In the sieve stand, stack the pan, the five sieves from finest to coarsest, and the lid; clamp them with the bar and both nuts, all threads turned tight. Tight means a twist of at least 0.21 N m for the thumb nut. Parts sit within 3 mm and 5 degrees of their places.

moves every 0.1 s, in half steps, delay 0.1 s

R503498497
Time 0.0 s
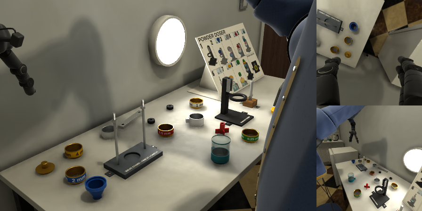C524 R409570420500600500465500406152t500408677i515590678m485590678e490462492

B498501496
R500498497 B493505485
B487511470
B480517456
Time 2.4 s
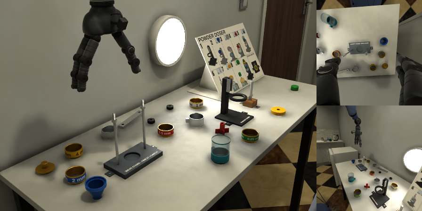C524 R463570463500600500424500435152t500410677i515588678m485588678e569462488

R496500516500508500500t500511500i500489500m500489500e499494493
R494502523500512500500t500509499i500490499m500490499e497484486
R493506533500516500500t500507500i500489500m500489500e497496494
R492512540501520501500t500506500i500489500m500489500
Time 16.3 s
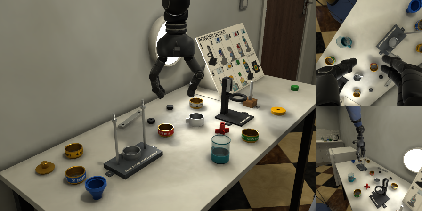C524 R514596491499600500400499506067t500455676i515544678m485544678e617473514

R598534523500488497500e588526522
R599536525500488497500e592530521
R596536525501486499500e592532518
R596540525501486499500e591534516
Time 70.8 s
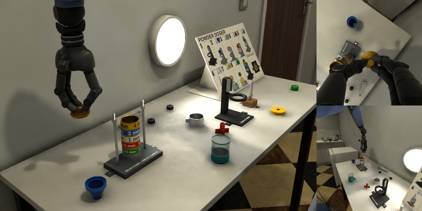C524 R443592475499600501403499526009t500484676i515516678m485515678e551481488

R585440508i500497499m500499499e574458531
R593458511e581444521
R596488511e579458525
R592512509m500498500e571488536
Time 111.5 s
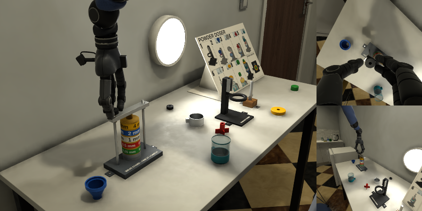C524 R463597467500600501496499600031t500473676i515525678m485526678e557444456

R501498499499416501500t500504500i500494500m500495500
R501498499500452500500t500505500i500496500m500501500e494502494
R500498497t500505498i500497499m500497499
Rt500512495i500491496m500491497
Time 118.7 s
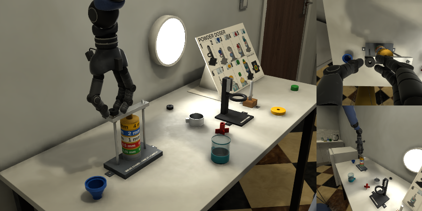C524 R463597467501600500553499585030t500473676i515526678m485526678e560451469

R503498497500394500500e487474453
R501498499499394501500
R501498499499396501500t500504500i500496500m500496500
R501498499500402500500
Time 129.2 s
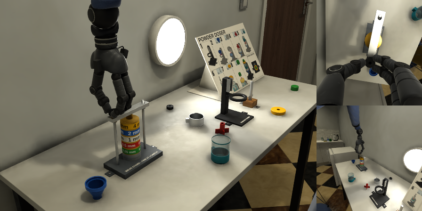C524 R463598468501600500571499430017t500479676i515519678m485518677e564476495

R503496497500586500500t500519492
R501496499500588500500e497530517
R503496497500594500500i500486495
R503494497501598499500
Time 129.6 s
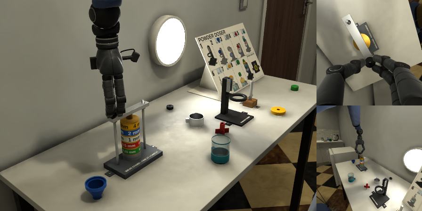C524 R463597469500600499512499401017t500479676i515519678m485518677e565482499

R503496497501598499500e496532516
R501496496500596500500
R501496496500598500500t500517493m500487495e500528514
R501496496500598500500
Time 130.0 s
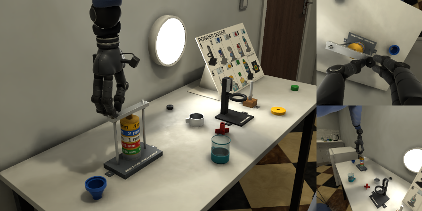C524 R464598469500600499443499418017t500480676i515519678m485519677e565489503

R501496496501600499500t500516493
R501496496500598500500i500486494m500488495e496526510
R501496496500596500500
R501494496501590499500e494520506
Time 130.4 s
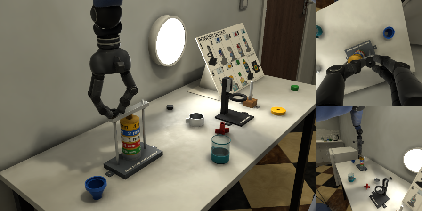C524 R464598468499600499402499478017t500480676i515519678m485519677e565494506

R500494494501588499500t500515494i500487495m500488496e494494494
R500494494500592500500t500507497i500494498m500495498e499486493
R500494494500596500500t500499500i500501500m500501500
R500494497500580500500t500498500i500502500m500502500
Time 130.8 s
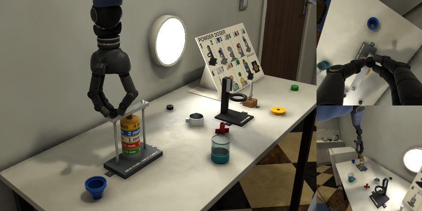C524 R464597468499600500411500545018t500480676i515520678m485520677e565494505

R500496497500544500500t500497500i500502500m500502500
Rt500497500i500503500m500504500
Rt500497500
Rt500498500i500502500
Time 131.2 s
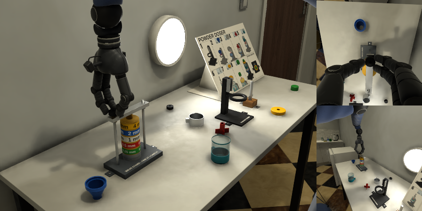C524 R464597468499600500427500569025t500476676i515524678m485523678e564496506

hold
hold
R499500496m500501500
Rt500499500
hold
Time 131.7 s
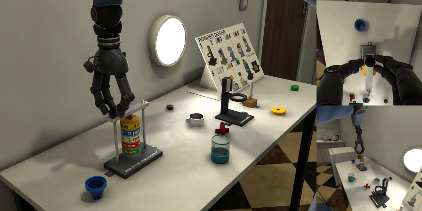C524 R464597467499600500427500568028t500474676i515525678m485525678e564496506

Rt500498501i500501500
hold
R500496497500498500500m500501500
R500496497500468500500
R500496500500428500500e500480492
R500496500500408500500
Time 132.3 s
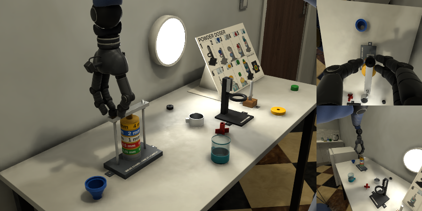C524 R464597468499600499416500555031t500472677i515526678m485526678e564494505

R500494497501404501500
R501496499501402501500e500476489
R500498500500402500500
R499498499500404500500
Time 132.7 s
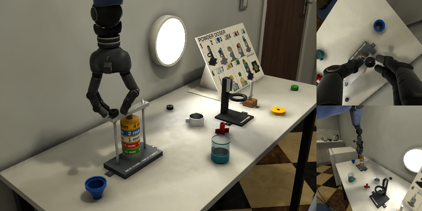C524 R464597468499600500401499485031t500472677i515526679m485526678e565488503

R497498500500402500500e496474484
R497496500500402500500
R499496499500402500500
R499498499500402500500e496472479
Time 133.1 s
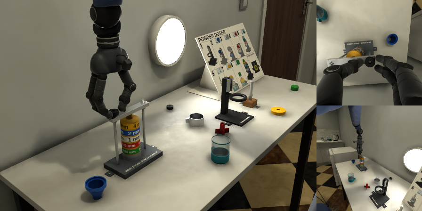C524 R464597468500600499436499423031t500472677i515526679m485526678e565482500

R499498496500404500500
R497496497501402501500
R497496497500400500500e494470477
R497496497500400500500
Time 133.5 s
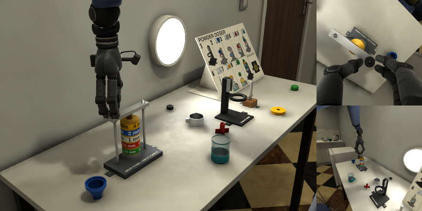C524 R463597468500600499505499400031t500472677i515526679m485526678e564475494

R499498496500400500500e493468473
R500498497500400500500
R499498496500398500500
R500498494501396501500e493468468
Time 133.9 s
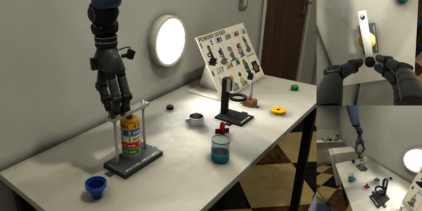C524 R463597468501600499572499431031t500472677i515526679m485526678e563468488

R500498494501398501500
R500494494500398500500
R500496494500398500500e491468466
R500498497500396500500
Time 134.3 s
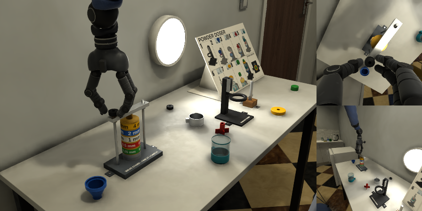C524 R463597468501600500600499501031t500472677i515526678m485526678e562459480

R501498496500394500500e491468460
R501498496500394500500
R503496497499394501500
R504498496500394500500e491472458
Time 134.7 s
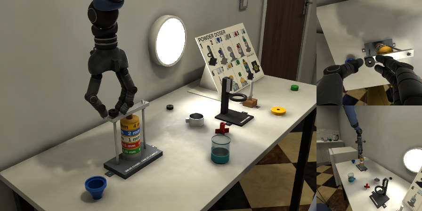C524 R463597467500600501570499571032t500472677i515526678m485526678e560452471

R503496497500392500500
R501496496500392500500
R500498497500396500500t500503500i500496500m500498501
R501498499500398500500t500506500i500494500m500496501e484480453
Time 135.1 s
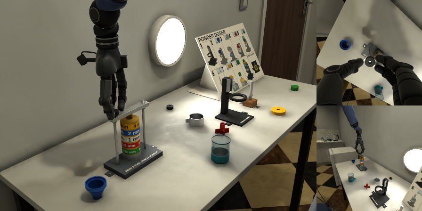C524 R464597467500600501497499600031t500472677i515526678m485526678e559446461

R501498499500400500500m500495500
R501498499500422500500t500506500i500494500m500494500
R501500499500460500500t500500499i500494500m500494500
Rt500502499i500498499m500499499
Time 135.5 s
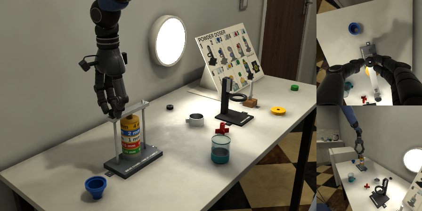C524 R464597467500600500438499578022t500477677i515521679m485521679e557442453

Rt500512496i500491497m500493497
R500500497500500500500t500523491i500484493m500486494
Rt500531485i500477490m500479491
Rt500529486
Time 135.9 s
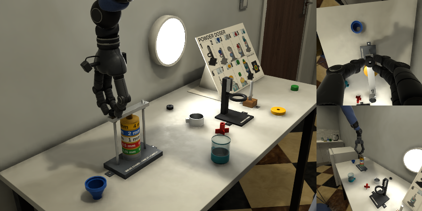C524 R464597467499600500437499577018t500479676i515519678m485519677e556442453

R500498497500520500500e502514527
R499498496500562500500m500480492e516538578
R499498499500594500500
R499498499500604500500
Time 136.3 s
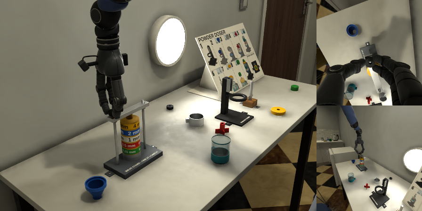C524 R464597467499600500471500596018t500479676i515519678m485519677e560448464

R497498497500606500500
R497498497500606500500
R497498497500606500500
R499498499500606500500
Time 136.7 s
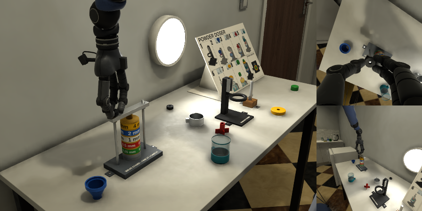C524 R463597467500600500548500588018t500479676i515519678m485519677e561455475

R499498499500606500500
R499498499501606499500
R499498499501604499500e497540534
R500498497500606500500
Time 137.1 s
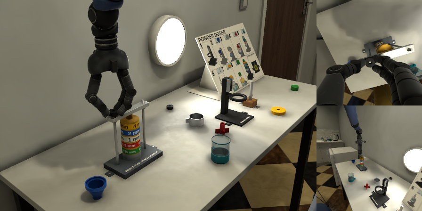C524 R463598468500600501596499528018t500479676i515519678m485519677e562463484

R501498499500606500500e500540534
R501498499500604500500
R501498499500600500500
R501498499500600500500e499540527
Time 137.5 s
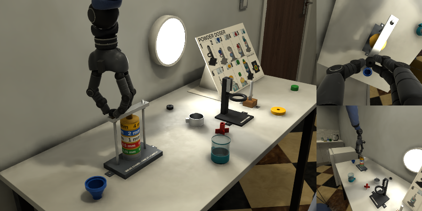C524 R463598468500600500588500453018t500479676i515519678m485519677e563471491

R501498499500602500500
R501498496500600500500
R503498497500600500500e497536523
R501498496500600500500
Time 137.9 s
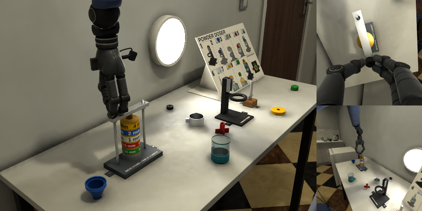C524 R463598469500600499532499405018t500479676i515519678m485519677e564479497

R501498496500600500500
R501498496500594500500e497534517
R501500496501560499500
hold
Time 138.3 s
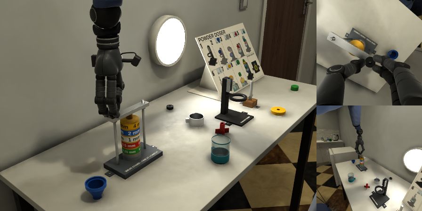C524 R463598469500600500470499405018t500479676i515519678m485519677e564484500

R499498496500502500500
hold
R501498496500506500500e497498497
R501498496500534500500e497482489
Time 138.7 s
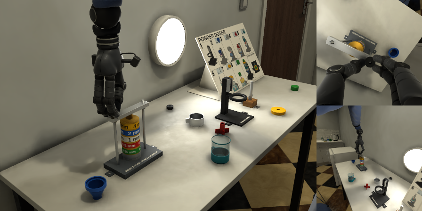C524 R463598469500600499467499406018t500479676i515519678m485519677e565484500

R501498496500562500500
R501498496500576500500e499494496
R501498496500574500500e499490493
R500498494500548500500
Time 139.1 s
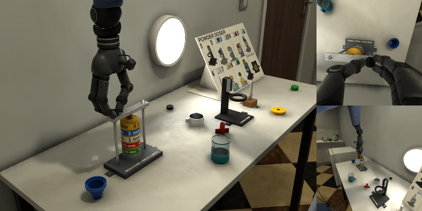C524 R464598468500600499426499433018t500479676i515519678m485519677e565481498

hold
hold
hold
R501498496501534499500
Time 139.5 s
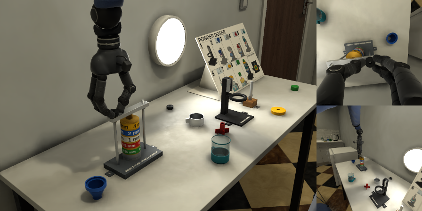C524 R464598468499600499421499439018t500479676i515519678m485519677e565481499

R501498496501566499500e497504500
R500498494500580500500e499494496
R500498494500576500500
R500498497500548500500
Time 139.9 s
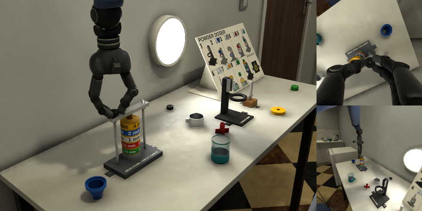C524 R464598468499600500401499487016t500480676i515516677m485520677e565482499

R500498500500518500500
hold
hold
R499498499500532500500e497506503
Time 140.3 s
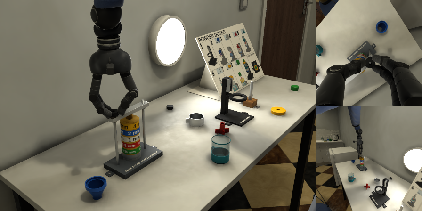C524 R464598468499600500400499494015t500480676i515516677m485519677e565483500

R500498497500566500500e496492493
R500498497500580500500e497494494
R500496497501576499500i500482492m500478491
R500496500500548500500
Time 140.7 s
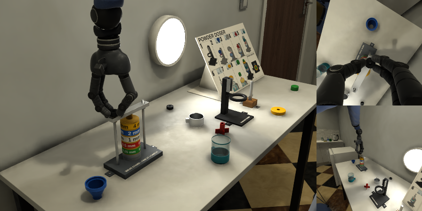C524 R464598467500600500410500544015t500481676i515515677m485521678e564482499

hold
Ri500484493
hold
Rt500520491i500488495m500482493
Rt500507497i500496498m500494498
Rt500499500i500501500m500501500
Rt500498500i500502500m500502500
Rt500497500i500503500m500503500
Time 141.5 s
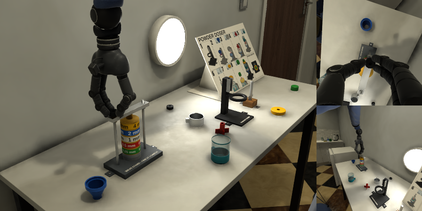C524 R464598467499600499413500550018t500479676i515516677m485522678e565483500

Rt500497500i500504500m500503500
hold
Rm500501500
R501496499t500497500i500507500m500502500
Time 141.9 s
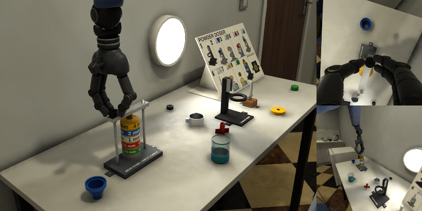C524 R464598467499600499414499551025t500475676i515520677m485525678e565483500

R503482500501498499500t500496500i500509500m500502500
R504462504501492499500i500510500m500502500
R510442521500474500500i500505500m500502500e521462490
R517432542500452500500i500500501m500501500e535444487
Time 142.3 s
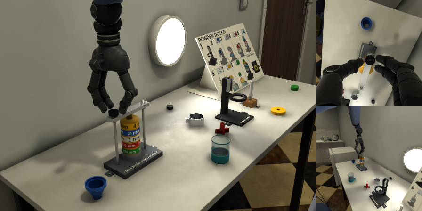C524 R465593469500600500411500546034t500472676i515529677m485527678e568478499

R526448562500434500500t500499501e541442487
R530474572500424500500e540456494
R533498578500418500500t500499500e535476501
R532514579501414499500e530488507
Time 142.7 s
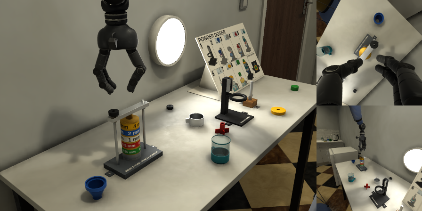C524 R470584483499600499400499497035t500471677i515528678m485528678e577468497

R532526579503414500500e526494508
R533528578501414501500e523494508
R536530578500412500500e520498508
R534528579503414500500e514498506
